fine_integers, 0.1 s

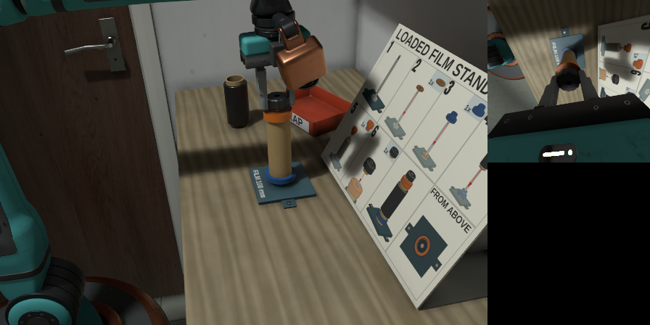R 579 -56 1041, 0 0 -100, 100 0 0, 38. Camera 384 -800 1391, 14 84 -53, 97 -21 -8
57855,-5641,104068,-22188,-22218,-32,3784

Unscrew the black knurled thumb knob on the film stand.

57855,-5625,104049,-14265,-28045,-61,2185
